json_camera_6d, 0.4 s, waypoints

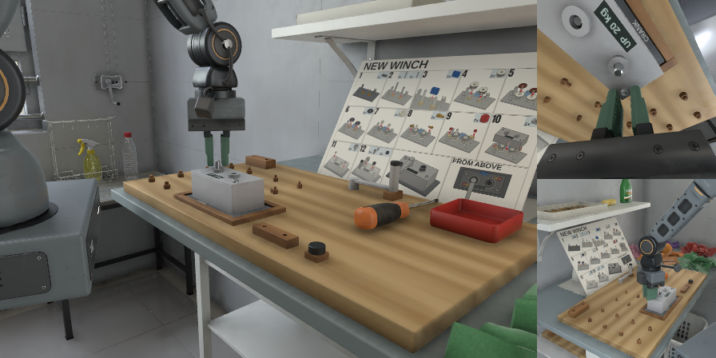R -90 -38 712, 0 97 24, -99 3 -15, 14. Camera 219, 0 -97 -24
{"arm": {"position": [-0.090, -0.038, 0.712], "rotation": [0.151, 0.233, -0.961, -0.989, 0.035, -0.147], "gripper": 0.014}}

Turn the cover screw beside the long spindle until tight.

{"arm": {"position": [-0.098, -0.036, 0.706], "rotation": [0.875, 0.116, -0.470, -0.484, 0.207, -0.850], "gripper": 0.014}}
